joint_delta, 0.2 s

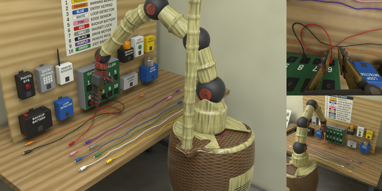R joints -21 21 27 89 -1 31 1, 636 228 872, 19 7 -98, -35 94 -1, 23. Torso joints 163. Base. Camera -887 1087 1733, 71 -55 -43, -61 -79 0

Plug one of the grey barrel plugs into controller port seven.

R490475504525533507393500 B500500500
